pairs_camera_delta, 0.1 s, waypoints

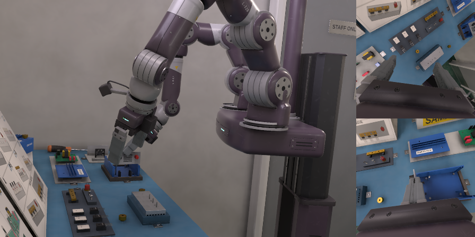R -184 117 1437, -69 71 -14, -35 -16 92, 2. L -124 75 973, -29 82 49, 45 -33 83, 94. Base. Camera 431, 7 -99 -14

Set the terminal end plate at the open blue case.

R: position x=-3 y=+1 z=-1 rotation rx=-0.7 ry=-0.3 rz=+0.4 grip=-2 | L: position x=+0 y=+0 z=+0 rotation rx=+0.0 ry=+0.0 rz=+0.0 | base forward=-1 left=+0 turn_left=+0.0
